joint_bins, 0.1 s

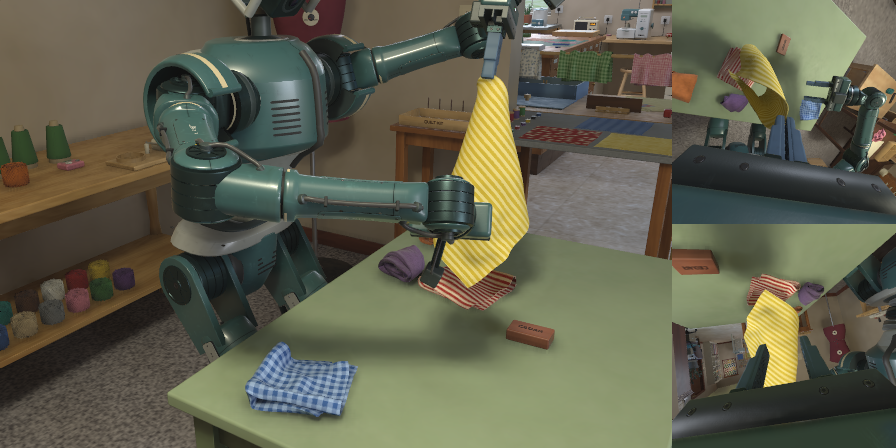R joints 81 43 -87 77 145 -76 -88, 479 -106 998, -31 81 -49, -93 -37 -1, 44. L joints 107 30 -68 86 -67 100 76, 455 73 1216, 3 -37 -93, 18 -91 37, 2. Torso joints 389. Base. Camera 849 -977 1362, -52 78 -35, 83 55 -2

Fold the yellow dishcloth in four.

127 135 128 141 126 143 137 101 129 128 127 129 126 126 136 0 128 128 128 128
